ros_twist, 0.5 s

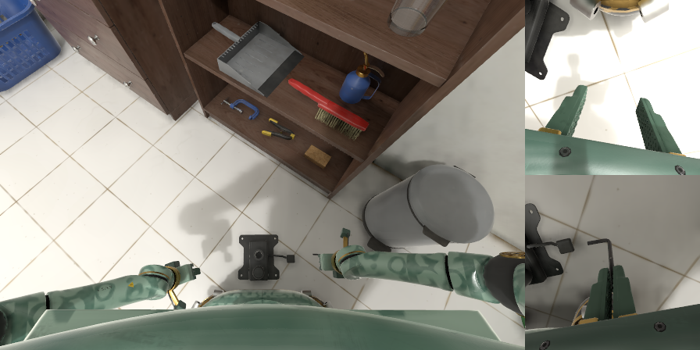R 289 -230 196, 0 4 -100, 1 -100 -4, 4. L 246 254 198, 2 -11 -99, -32 94 -11, 59. Base. Head 0 69. Camera 296 0 1013, 36 0 -93, 0 -100 0

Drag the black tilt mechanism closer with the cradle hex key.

right_twist: {linear: {x: -0.018, y: 0.038, z: -0.100}, angular: {x: 0.04, y: 0.00, z: 0.00}}
right_gripper: {position: 0.000}
left_twist: {linear: {x: 0.051, y: -0.031, z: 0.008}, angular: {x: -0.21, y: 0.18, z: 1.42}}
left_gripper: {position: 0.059}
cmd_vel: {linear: {x: 0.000, y: 0.000}, angular: {z: 0.000}}
head: {pan: 0.00, tilt: 0.00}
